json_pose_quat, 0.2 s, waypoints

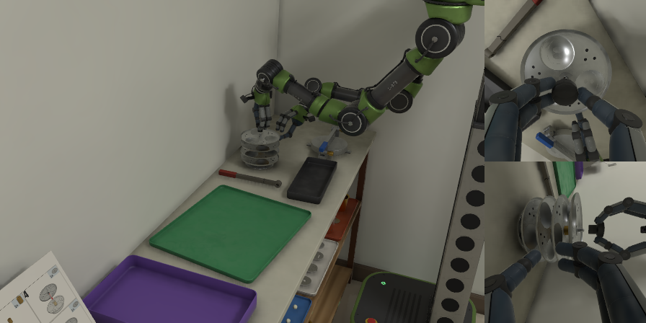R 632 -3 115, 37 89 -26, 10 24 97, 20, tips 0 -40 146, 12 -3 139, -12 -3 139. L 676 101 166, -1 0 -100, 71 -70 -1, 25, tips 0 22 145, 12 -21 146, -12 -19 146. Base. Camera -5 1887 964, 35 -82 -45, -92 -40 2
{"right": {"position": [0.632, -0.003, 0.115], "rotation": [0.118, 0.155, 0.779, 0.597], "gripper": 0.020, "thumb": [0.000, -0.040, 0.146], "index": [0.012, -0.003, 0.139], "middle": [-0.012, -0.003, 0.139]}, "left": {"position": [0.676, 0.101, 0.166], "rotation": [0.002, -0.923, -0.384, 0.005], "gripper": 0.025, "thumb": [0.000, 0.022, 0.145], "index": [0.012, -0.021, 0.146], "middle": [-0.012, -0.019, 0.146]}, "base": [0.000, 0.000, 0.000]}

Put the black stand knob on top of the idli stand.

{"right": {"position": [0.632, -0.003, 0.116], "thumb": [0.000, -0.041, 0.146]}, "left": {"position": [0.676, 0.099, 0.166], "rotation": [0.001, -0.829, -0.559, 0.000], "gripper": 0.010, "thumb": [0.000, 0.010, 0.141], "index": [0.012, -0.011, 0.143], "middle": [-0.012, -0.011, 0.144]}, "base": [0.000, 0.001, 0.000]}
